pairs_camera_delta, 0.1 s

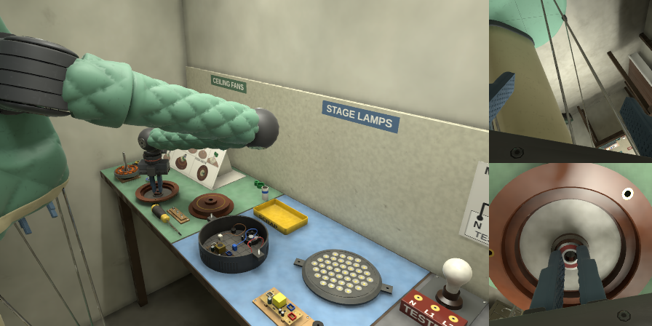R -345 103 1381, 2 91 41, 100 -1 -5, 15. L -730 214 1249, 50 86 -13, 85 -52 -13, 110. Base. Camera 679, -2 -91 -41

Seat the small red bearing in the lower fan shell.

R: position x=+0 y=+12 z=+4 rotation rx=+0.0 ry=+0.0 rz=+0.0 | L: position x=+0 y=+0 z=-1 | base forward=+0 left=+0 turn_left=+0.0
